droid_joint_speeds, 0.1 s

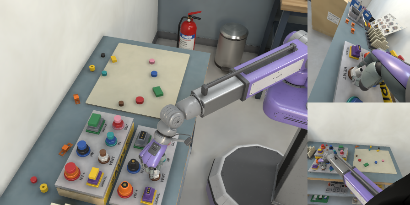R joints -52 86 154 15 -53 -25, 458 609 51, -1 -1 -100, 31 95 -1, 8, tips 14 26 121, 16 67 123, 7 32 76, -8 29 69, -16 30 59. Torso joints 696. Base. Camera 230 1203 1086, 25 -64 -72, -93 -38 1

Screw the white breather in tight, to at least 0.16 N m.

[-0.34, -0.01, -0.015, -1.77, -0.16, 3.07, 1.00, 0.000, 0.000, 0.000, 0.000, 0.000, 0.000, 0.000, 0.000, 0.000, 0.000, 0.000, 0.000, 0.000, 0.000, 0.000, 0.000, 0.000, 0.000, 0.00]
